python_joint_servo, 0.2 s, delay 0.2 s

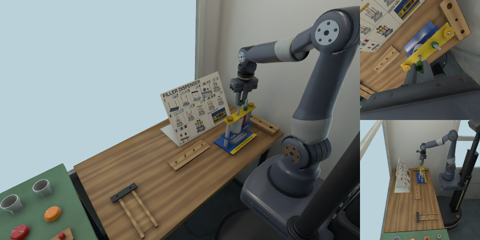R joints 17 13 100 0 67 8, 395 -100 262, 0 0 -100, -41 -91 0, 19. Torso joints 527. Base. Camera -39 610 778, 62 -49 -62, -64 -77 -3
arm.servo_j([0.290, 0.223, 1.745, -0.003, 1.172, 0.134])
arm.gripper.move(0.019)
torso.move(0.527)
base.move(0.000, 0.000, 0.000)

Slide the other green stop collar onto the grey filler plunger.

arm.servo_j([0.291, 0.282, 1.808, -0.004, 1.049, 0.133])
arm.gripper.move(0.009)
